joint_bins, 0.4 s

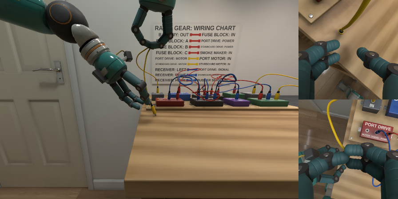R joints 146 53 -92 104 101 -72 157, 518 -4 209, 39 14 -91, 27 -96 -3, 0, tips 0 -8 129, 12 3 130, -12 3 130. L joints 115 71 -91 122 -82 34 -64, 466 22 57, 14 -64 -76, -75 -57 34, 26, tips 0 22 146, 12 -21 146, -12 -21 146. Torso joints 395. Base. Head 0 13. Camera 191 0 124, 98 0 -22, 0 -100 0

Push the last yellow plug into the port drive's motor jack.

128 128 128 128 128 128 128 0 128 128 128 128 128 128 128 128 128 124 116 130 112 133 128 119 52 128 128 128 128 128 128 128 128 128 128 128 128 128 128 128
